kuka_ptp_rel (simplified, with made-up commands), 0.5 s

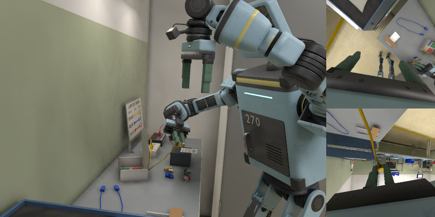R joints 61 57 -57 120 -77 38 123, 423 -95 220, 18 89 -41, -96 7 -27, 17. L joints 131 29 -83 65 -77 116 -140, 538 234 486, 0 0 -100, 0 -100 0, 110. Torso joints 480. Base. Camera 876 907 542, -34 -93 -16, -94 34 5

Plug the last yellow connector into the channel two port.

R: PTP_REL {A1 14.18, A2 12.45, A3 5.17, A4 7.44, A5 1.20, A6 16.14, A7 17.33}
R: GRIP(0.0)
L: PTP_REL {A1 0.02, A2 -0.03, A3 0.01, A4 0.02, A5 0.01, A6 0.01, A7 0.06}
